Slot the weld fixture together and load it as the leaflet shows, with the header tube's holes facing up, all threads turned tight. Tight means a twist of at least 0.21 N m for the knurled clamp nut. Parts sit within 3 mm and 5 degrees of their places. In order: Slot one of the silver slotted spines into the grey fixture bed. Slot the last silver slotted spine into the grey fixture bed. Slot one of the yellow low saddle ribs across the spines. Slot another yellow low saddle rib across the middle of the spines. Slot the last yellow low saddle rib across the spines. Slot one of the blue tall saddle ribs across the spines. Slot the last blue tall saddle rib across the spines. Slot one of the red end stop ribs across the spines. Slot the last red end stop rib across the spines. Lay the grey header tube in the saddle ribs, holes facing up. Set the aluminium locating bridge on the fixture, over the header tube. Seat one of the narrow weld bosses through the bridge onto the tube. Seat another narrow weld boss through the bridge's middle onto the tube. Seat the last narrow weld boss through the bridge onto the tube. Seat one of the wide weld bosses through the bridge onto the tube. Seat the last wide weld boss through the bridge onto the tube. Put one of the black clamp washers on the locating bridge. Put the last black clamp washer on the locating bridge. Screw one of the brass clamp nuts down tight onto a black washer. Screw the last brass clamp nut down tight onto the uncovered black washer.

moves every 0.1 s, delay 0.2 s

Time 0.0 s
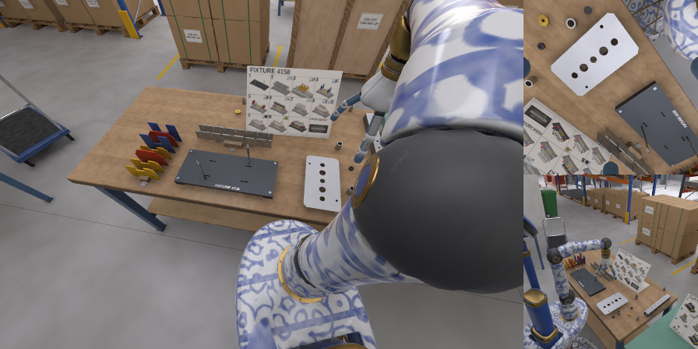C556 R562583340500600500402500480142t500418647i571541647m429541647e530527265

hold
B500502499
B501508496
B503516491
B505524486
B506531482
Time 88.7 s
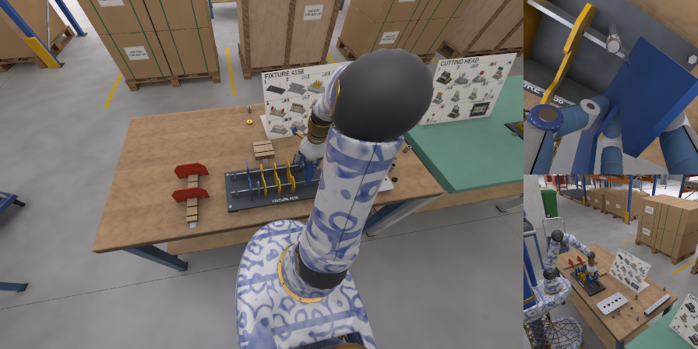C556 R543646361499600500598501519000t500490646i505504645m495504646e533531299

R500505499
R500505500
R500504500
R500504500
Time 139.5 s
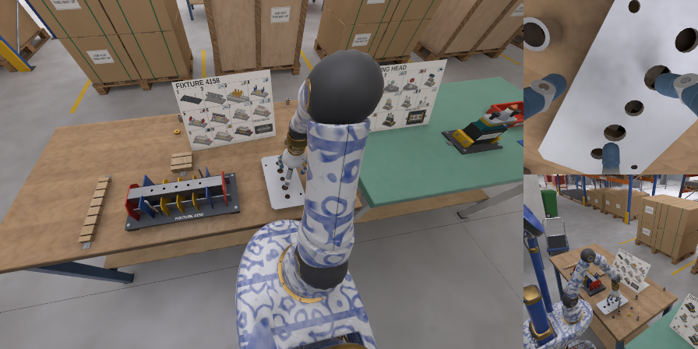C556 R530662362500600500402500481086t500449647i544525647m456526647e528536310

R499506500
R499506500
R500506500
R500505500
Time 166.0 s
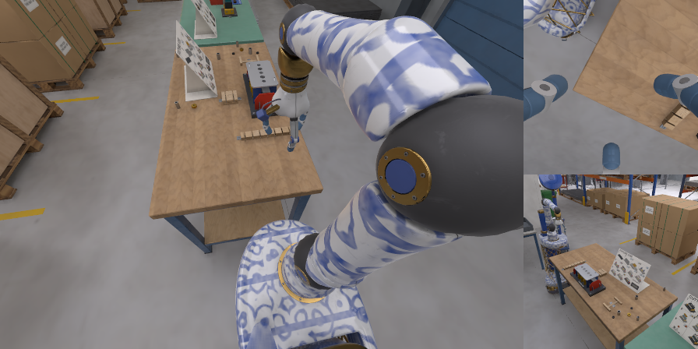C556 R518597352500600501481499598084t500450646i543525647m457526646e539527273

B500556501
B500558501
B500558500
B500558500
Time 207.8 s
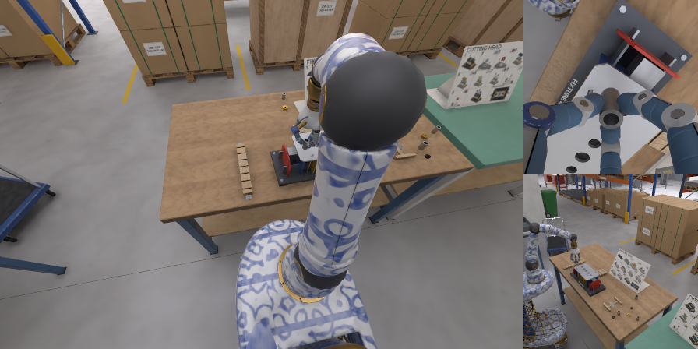C556 R540623370500600500473500596013t500485646i513507646m488507646e528530295

Rt502514493
Rt502514493
Rt502514493
Rt502514493
Rt502514493
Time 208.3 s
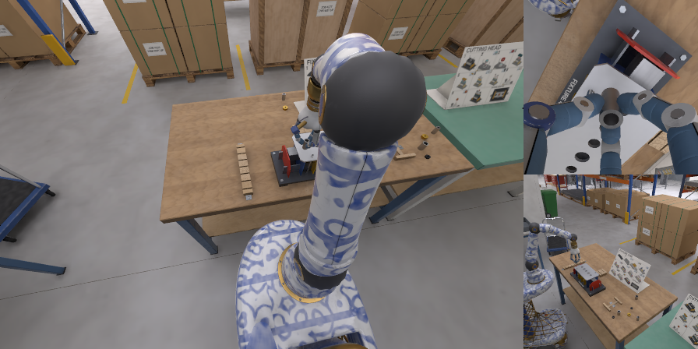C556 R540623370500600500473500596013t500485646i513507646m488507646e529530295

Rt502514493
Rt502514493
R500498500t502514493
R500492500t502514493
R501488501501500500500t502514493
R503491506503501501500t502514493
R507499512505503501500t502514493
R510510519508504502500t502514493
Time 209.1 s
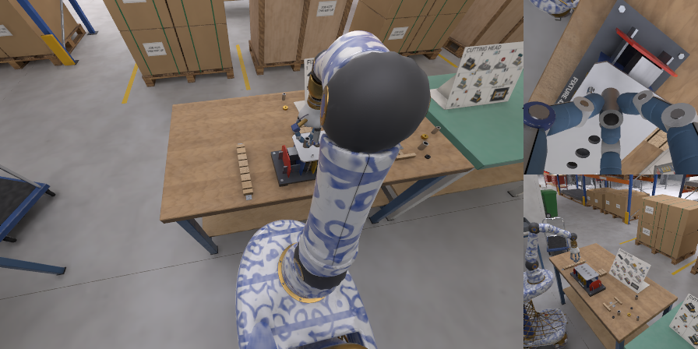C556 R540620370500600501473499596013t500485646i513507646m488507646e529530294

R512518522510504502500t502513493
R511522520509504502500t502513493
R509523515507503502500t502514493
R505521508t502514493
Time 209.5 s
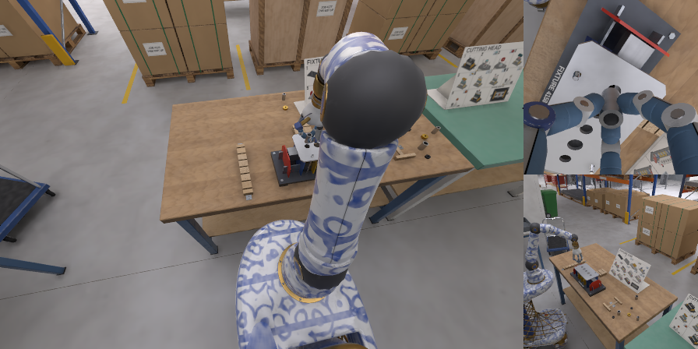C556 R543623377498599511478489597013t500485646i513507646m488507646e529531297

R502516503t502514493
R500509500501500500500t502513493
Rt502513493
Rt502513493
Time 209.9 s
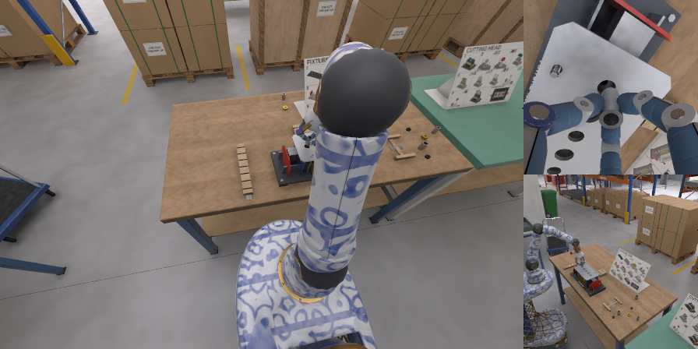C556 R545632382496599516480483597013t500485646i513507646m488507646e529532302

Rt502514493
R500501500t502513493
R501504500501500500500t502513493
R501506501t502513493
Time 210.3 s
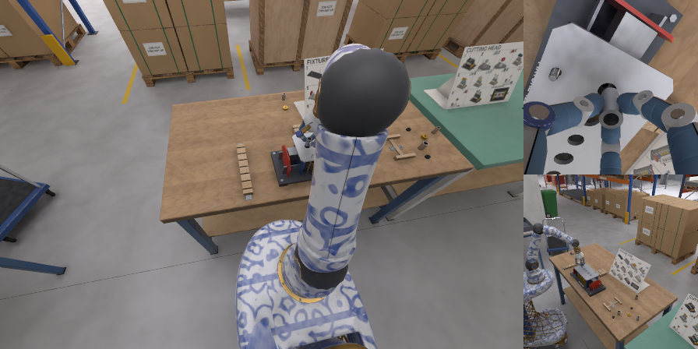C556 R546633382496598517480482596013t500485646i513507646m488507646e529532302

R501505501t502513493
R500503500t502513493
R500502499t502513493
R500501498t502513493
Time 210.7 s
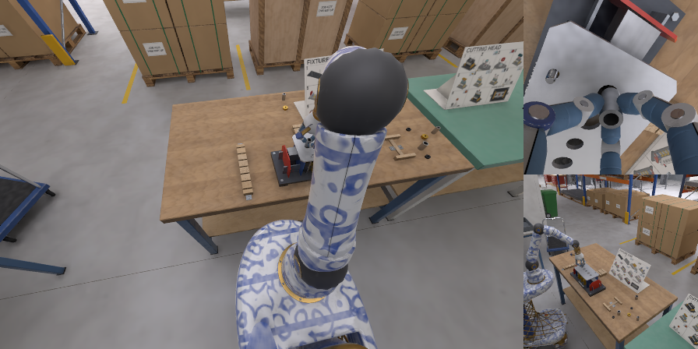C556 R546635382496598518480482596013t500485646i513507646m488507646e529533303

R500501498t502513493
R500501498t502513493
R500501499t502513493
R501501499t502513493
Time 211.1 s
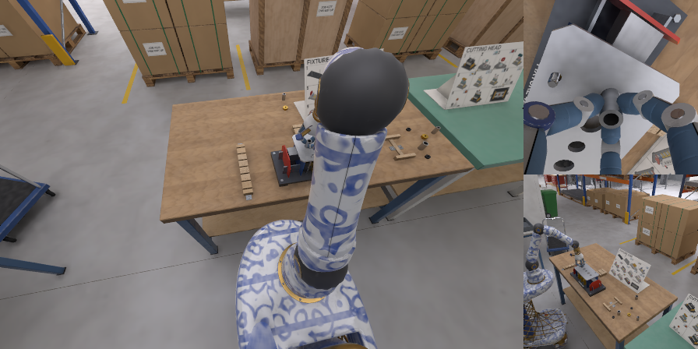C556 R546636381496598518480482596013t500485646i513507646m488507646e529533303

R500501500497500499500t502513493
R500501501494500498500t502513493
R499502503492500498500t502513493
R500503504491500498500t502513493
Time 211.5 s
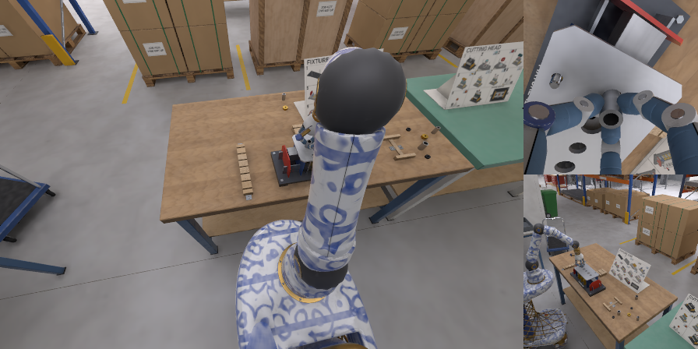C556 R546636381497599515480484597013t500485646i513507646m488507646e529533303

R500503504492500499500t502513493
R499504503494500499500t502513493
R500504502t502513493
R500505501498500500500t502513493
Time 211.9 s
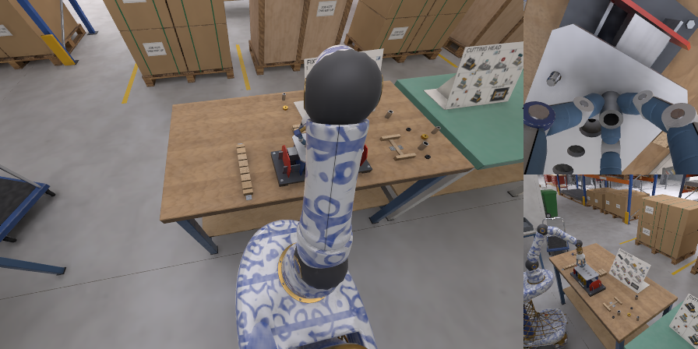C556 R546637382499600504480496598013t500485646i513507646m488507646e527536310

R500505500499500500500t502513493
R500505500t502513493
Rt502513494
R500504500t502513494
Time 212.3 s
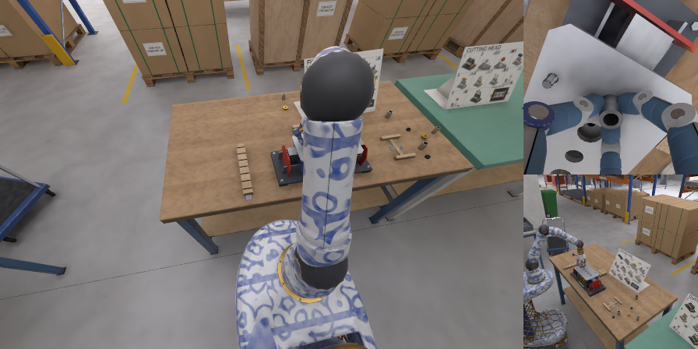C556 R546639383500600501480499598013t500485646i513507646m488507646e527538313

Rt502513494
Rt502513493
Rt501510496i485491491m512496494
R500502500t500503499i495497498m504499499
R500500500t500499500i501500500m499500500
R500500500t500499500i501500500m499501500
R500499500t500498500i501501500m499501500
R500497500t500498500i502501500m498501500
R500494500t500493500i506503500m493504500
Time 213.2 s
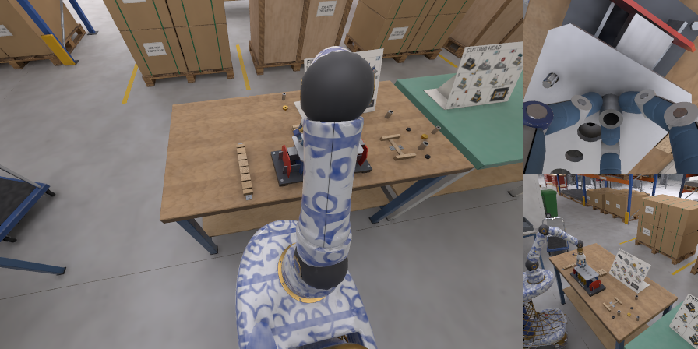C556 R546639383500600501480499598017t500483646i515508646m486508646e527538313

R500487500t500489500i510506500m489506500
R500480500t500491500
R500476500
R500477500
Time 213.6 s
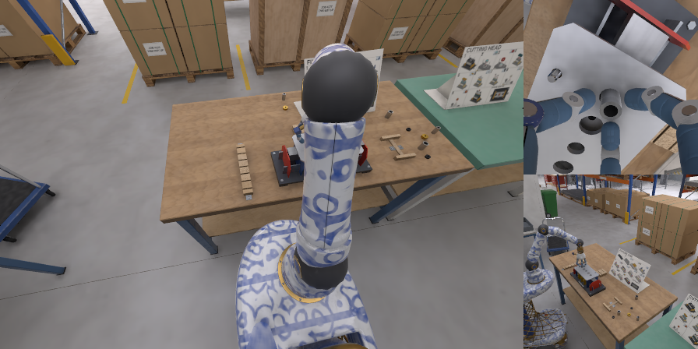C556 R546635383500600501480499598034t500474646i522512647m479512646e527537312

R500486500
R500495500
hold
hold
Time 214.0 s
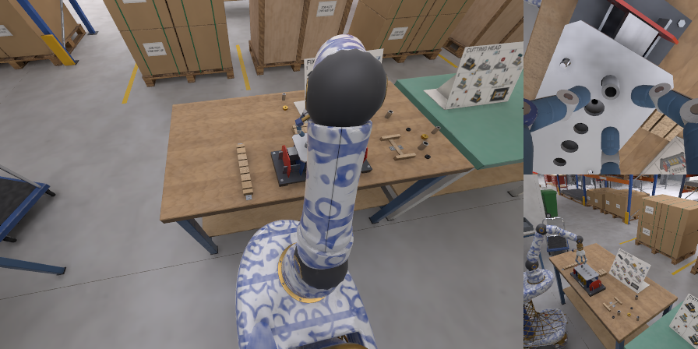C556 R546628383500600502480498598042t500471646i525514647m475514647e527535308

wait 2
B503496500
B510487501
B519474501
B526463501
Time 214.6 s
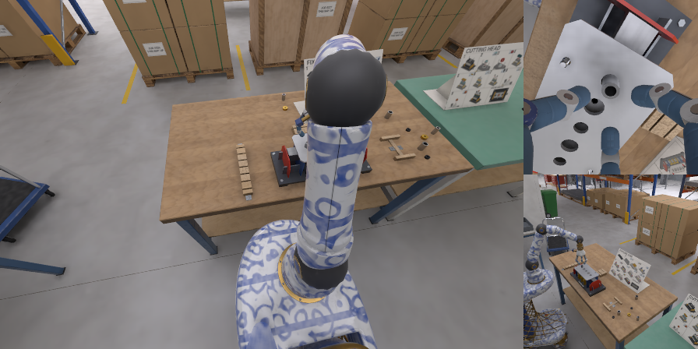C556 R546627383500600502480498598042t500471646i525515647m475514647e527535308

B531457502
B533455502
B531457502
B526463501
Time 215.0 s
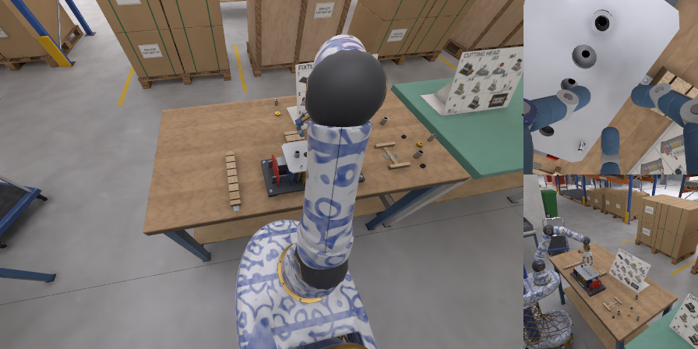C556 R546628383500600501480498598042t500471646i525515647m475514647e525535306

B518474501
B509488501
hold
hold
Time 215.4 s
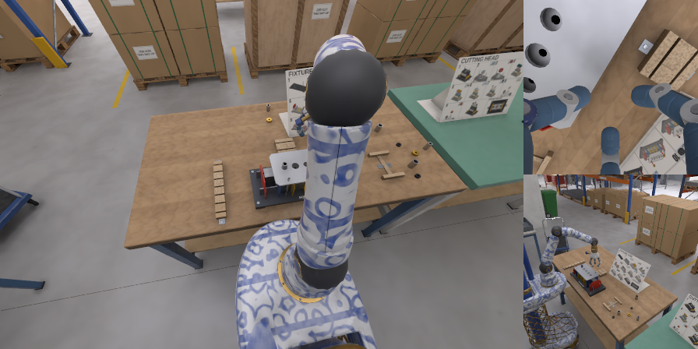C556 R546628382499600501480499598042t500471646i525515647m475514647e526535307

hold
hold
hold
R496497508503504500500t500501500i498499500m502499500
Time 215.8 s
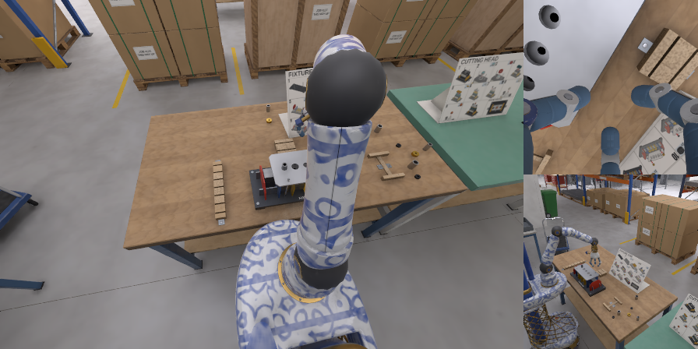C556 R546628383500600501480499598042t500471646i525515647m475514647e527535308

R492494518505508500500t500502500i497498499m503499499
R487490528508513500500t500510496i486492494m514492494
R483488536512517500500t500503500i498499500m502499500
R480486543514520501500t500507498i491495497m509495497
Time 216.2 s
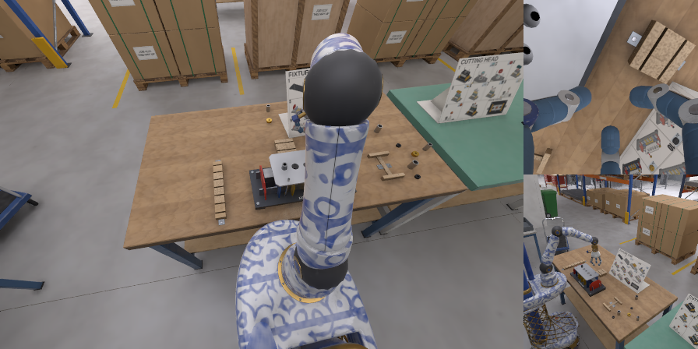C556 R543626388500600506488494599037t500473646i523513646m477513646e527536309

R479485547515521503500t500497502i505503503m495503503
R478484549516522504500
R478483549517522505500
R477483549517522506500
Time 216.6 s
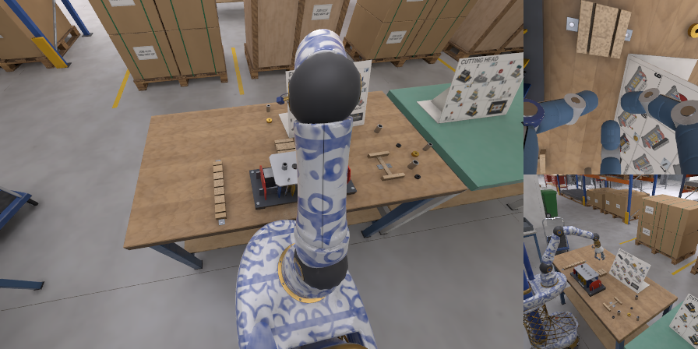C556 R535620406502597524517476596027t500477645i518510645m482510645e522538313

R478484549517521508500
R478485550518520509500
R478485550518520510500
R478487550518520511500
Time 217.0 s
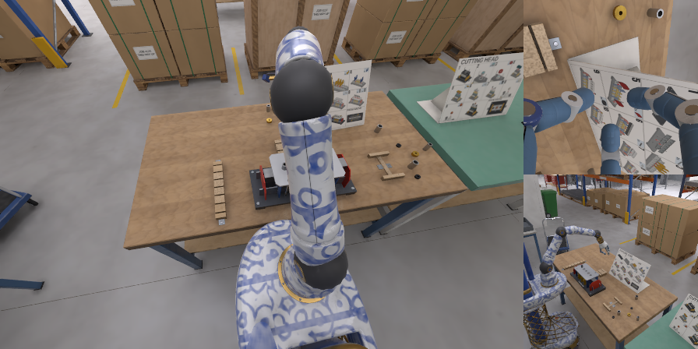C556 R525613427503590544548459578034t500475646i522513647m478512647e516543318

R477489550518519512500
R477492550519518513500
R478496549518517513500
R481503543516514512500
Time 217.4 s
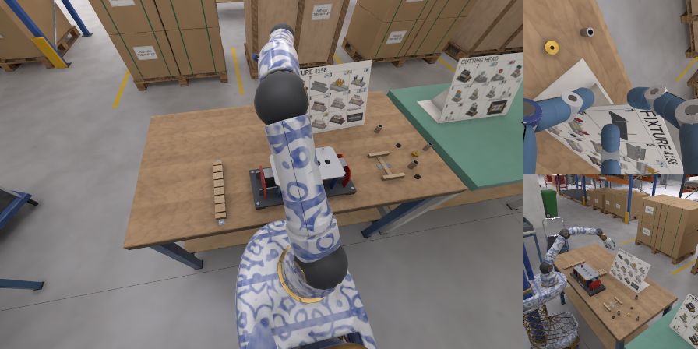C556 R516608448505578563573454551034t500475646i522513647m478512647e510551326

R485510534513510510500
R491519522509506507500
R496528511506503504500
R499537505
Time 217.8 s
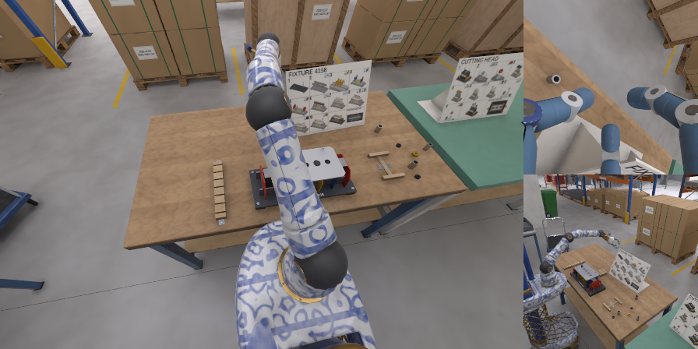C556 R508610464506565575588460527034t500475646i522513647m478512647e505564335

R500545501
R500551500
R500555499
R501556499
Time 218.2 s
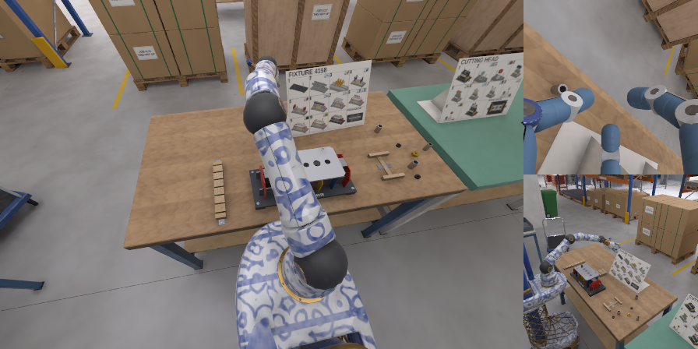C556 R507626466506563577589461525034t500475646i522513647m478512647e503569338

R501554500
R500548500
R500541499
R500534499
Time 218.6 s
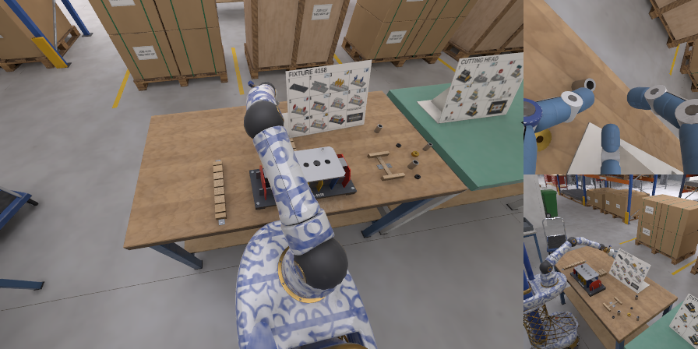C556 R508649466506563578589461524034t500475646i522513647m478512647e502577342

R500528499
R500516500
R500506500
hold
